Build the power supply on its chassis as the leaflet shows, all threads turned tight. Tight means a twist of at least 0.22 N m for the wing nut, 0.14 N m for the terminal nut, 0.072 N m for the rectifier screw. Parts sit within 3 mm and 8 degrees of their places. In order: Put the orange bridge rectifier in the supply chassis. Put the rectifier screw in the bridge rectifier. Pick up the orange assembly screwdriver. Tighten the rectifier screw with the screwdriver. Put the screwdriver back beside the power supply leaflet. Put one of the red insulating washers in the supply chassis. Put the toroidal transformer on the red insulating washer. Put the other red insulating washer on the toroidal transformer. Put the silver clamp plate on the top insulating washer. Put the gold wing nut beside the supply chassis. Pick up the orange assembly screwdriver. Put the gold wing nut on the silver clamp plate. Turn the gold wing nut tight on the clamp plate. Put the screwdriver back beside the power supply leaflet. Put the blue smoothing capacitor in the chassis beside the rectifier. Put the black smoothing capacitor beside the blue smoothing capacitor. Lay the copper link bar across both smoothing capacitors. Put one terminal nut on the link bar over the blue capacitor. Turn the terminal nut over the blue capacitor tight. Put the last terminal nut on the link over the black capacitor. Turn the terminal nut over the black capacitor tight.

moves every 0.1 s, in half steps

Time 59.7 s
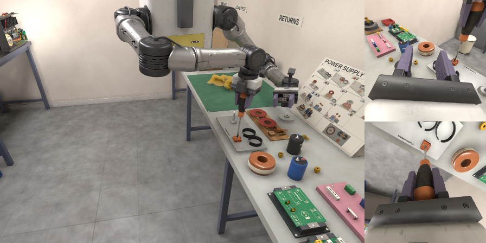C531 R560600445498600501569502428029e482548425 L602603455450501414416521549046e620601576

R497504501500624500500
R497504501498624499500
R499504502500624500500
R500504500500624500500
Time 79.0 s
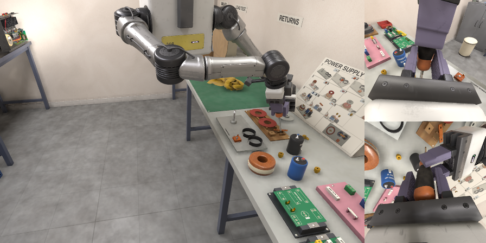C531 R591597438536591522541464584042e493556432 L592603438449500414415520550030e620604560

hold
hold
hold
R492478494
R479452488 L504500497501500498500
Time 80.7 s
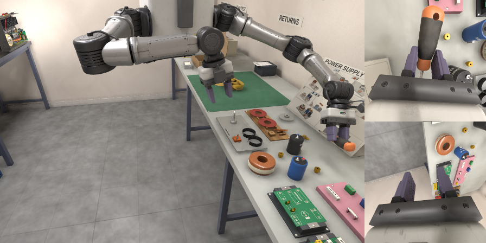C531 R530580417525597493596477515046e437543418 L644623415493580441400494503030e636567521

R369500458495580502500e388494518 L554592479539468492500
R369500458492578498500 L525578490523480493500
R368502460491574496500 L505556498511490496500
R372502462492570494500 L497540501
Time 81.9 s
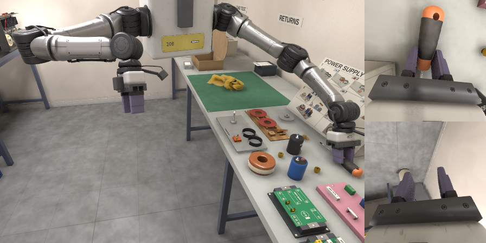C531 R466582398507591460556463426046e385543440 L651642412506590458401500485030e625572505

hold
hold
L500500500500500500516
hold
hold
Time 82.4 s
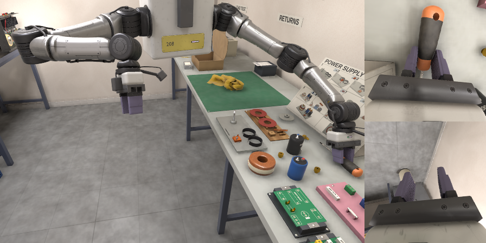C531 R466582398507591460555463425046e384543440 L651642412506590458401500485033e625572505

hold
hold
hold
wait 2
L500476500
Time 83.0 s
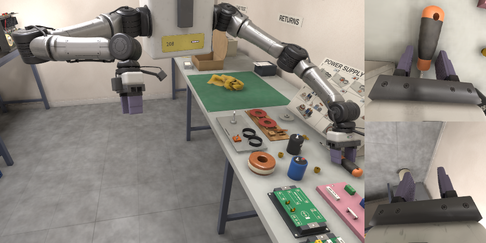C531 R466582398507591460555463425046e384543440 L651642412506590458401500485046e625572505

L497448501500500500540
L493416510500496500540
L480402524502494501540
L456406548502488501540
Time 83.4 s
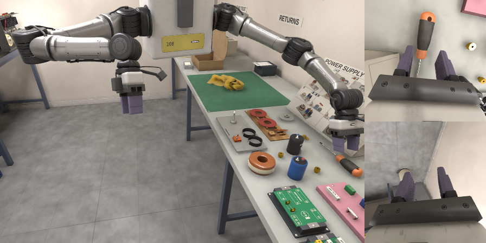C531 R466582398507591460555463426046e384543440 L649627414507590458401500483048e632565511

L433424568502484501540
L418446585502482501537
L414458590504480502500
L413470592504480502500
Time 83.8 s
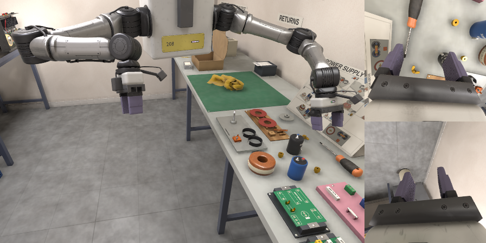C531 R466582398507591460555463425046e384543440 L634614430512591460404500471084e641558528

L410474593501480503500
L410478593501480503500
L411480591502480501500
L422486581502484501500
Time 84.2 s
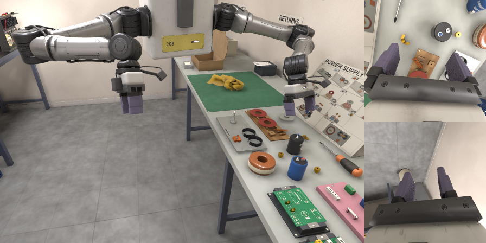C531 R466582398507591460555463425046e384543440 L616608449517591463409500458094e644557538

L437494563502490501500
L457502544502494501500
L471506528
L485506513
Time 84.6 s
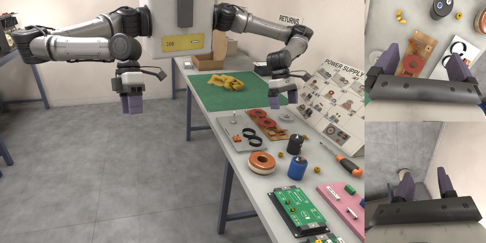C531 R466582398507591460555463425046e384543440 L606608459519591464412500453094e645558542

hold
hold
L500500500
B498501500
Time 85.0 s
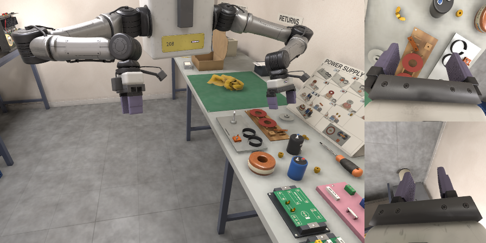C531 R466582398507591460555463425046e384543440 L606608459519591464412500453094e645558542

B490502500
B476505500
B462508500
B456510500
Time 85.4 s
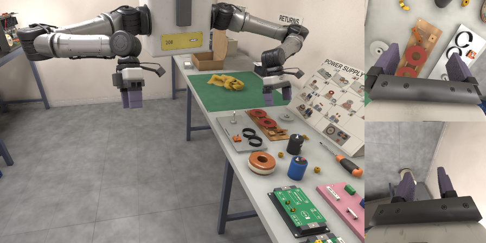C531 R464582409507591460555463425046e383543449 L604608470519591464412500453094e643558550

B461508500
B474505500
hold
hold
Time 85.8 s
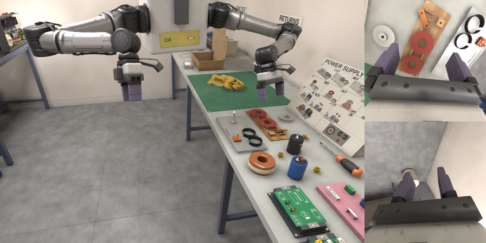C531 R462582419507591460555463425046e381543461 L602608480519591464412500453094e641558562

hold
hold
hold
hold
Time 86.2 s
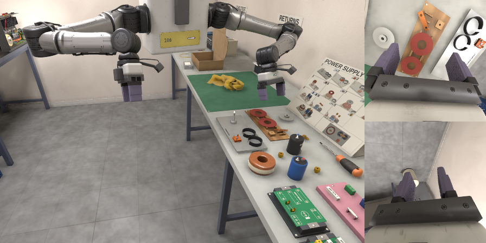C531 R462582418507591460555463425046e381543460 L602608479519591464412500453094e641558561

hold
hold
L500518500
L500540500
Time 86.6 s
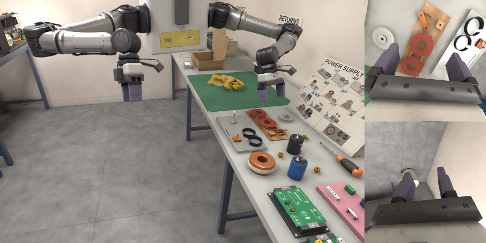C531 R462582418507591460555463425046e381543460 L602611479519591464412500453094e641558561

L500566500
L498578499
L499576502
L499562502
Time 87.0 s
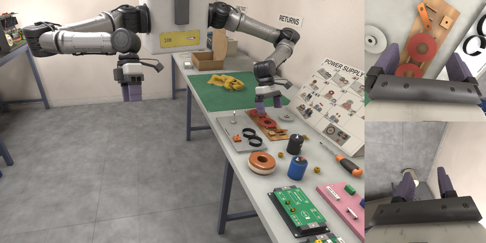C531 R462582418507591460555463425046e381543460 L602625479519591464412500453094e639565561

L500544500
L500532500500498500500
L500516500
hold
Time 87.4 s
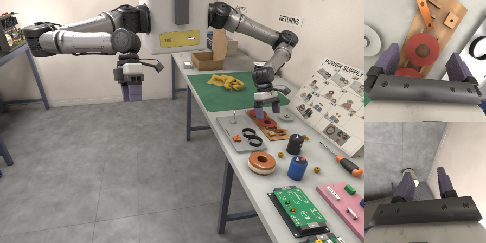C531 R462582418507591460555463425046e381543460 L602631479519591464412500452094e638568561

hold
hold
hold
L507522494e498502495
L512542488e494510489
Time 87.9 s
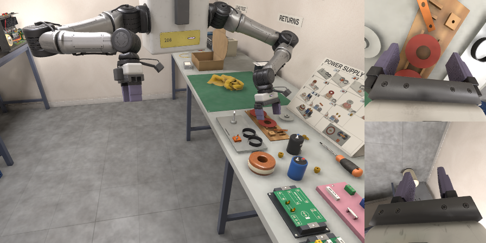C531 R462582418507591460555463425046e381543460 L603634478519591465412500452094e638568560

L511544485
L505534489
L503516495
L501506498
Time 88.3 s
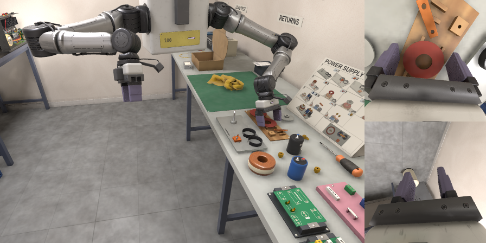C531 R462582418507591460555463425046e381543460 L604640476519591465412500452094e636571558

L501500498
L500500500498500499481
hold
L500500500500500500500
hold
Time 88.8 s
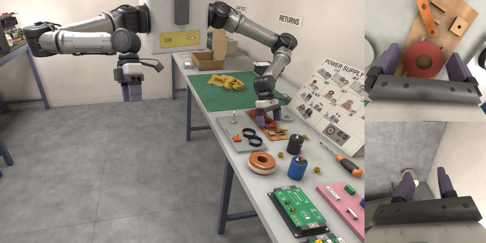C531 R462582418507591460555463425046e381543460 L604640476520591464412500452094e636571559

hold
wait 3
L500500500500500500492
hold
hold
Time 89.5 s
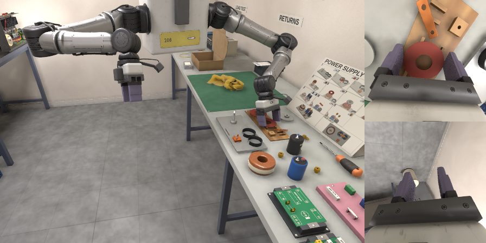C531 R462582418507591460555463425046e381543460 L604640476520591464412500452080e636571558

L497482501500502500500
L493462501
L473442501500506500500
L449434500500508500500
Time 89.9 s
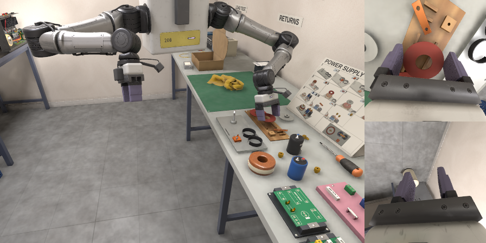C531 R462582418507591460555463425046e381543460 L601631477518591463411500455080e637569559

L418438501500512500500
L395450502500514500500e486504449
L384464503500516500500e479514437
L386472502500516500500e472518432
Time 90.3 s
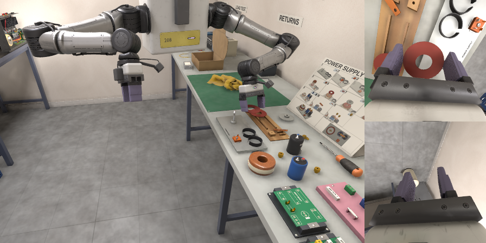C531 R462582418507591460555463425046e381543460 L580621477515591461407500464080e635569550

L403484503502512501500
L424492502500508500500
L448502502500506500500
L466506502
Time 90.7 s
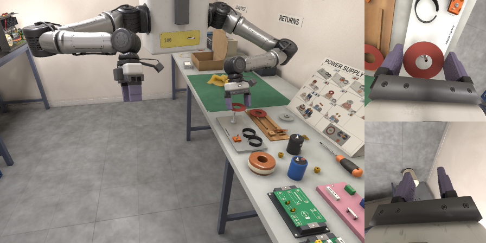C531 R462582418507591460555463425046e381543460 L565620478513591461405500470080e629574539

L485506499
L496504500
hold
hold
